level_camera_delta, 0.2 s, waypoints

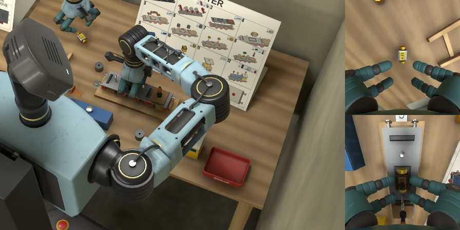R -35 1408 990, 0 100 -1, 36 1 93, 23, tips 19 -20 109, 19 19 108, -19 19 108, -19 -19 108. L -224 1411 1227, 0 100 0, -81 0 -58, 34, tips 19 25 109, 19 -25 109, -19 -25 110, -19 25 109. Base. Camera 1459, 5 84 54, 100 -6 0

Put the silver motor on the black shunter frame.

R500500500500500500492t500506497i500493497m500494497r500506497 L502528499500500500501t500500500i500499501m500500500r500500500 B500500500
